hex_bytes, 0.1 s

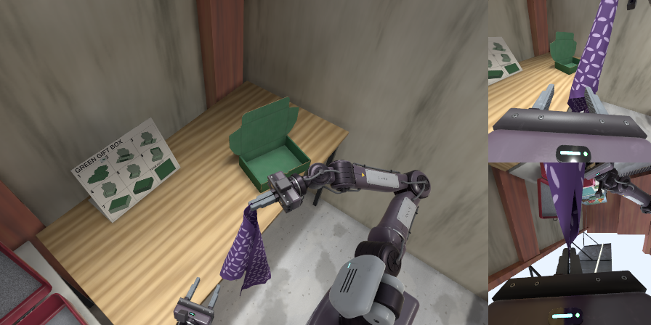R 37 763 476, -90 9 -43, 43 0 -90, 2. L -103 1031 343, 33 17 93, 94 0 -33, 60. Base. Camera 2073, 1 77 64, 100 -1 0

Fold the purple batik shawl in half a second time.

800800800800800800FED800800800800800800750800800800
